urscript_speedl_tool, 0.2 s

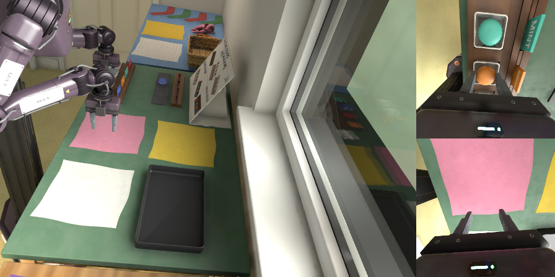R -266 760 967, -1 100 0, 100 1 1, 61. L -358 799 1393, 0 100 0, 100 0 0, 44. Base. Camera 846, 10 61 78, 99 -16 0

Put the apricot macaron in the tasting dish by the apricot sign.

speedl(in_tool([0.000, 0.000, 0.000, 0.00, 0.00, 0.00]), a=5) # right
rq_move(113) # right
speedl(in_tool([0.001, 0.002, 0.007, 0.00, 0.00, 0.00]), a=5) # left
rq_move(157) # left
set_base([0.000, 0.000, 0.00])
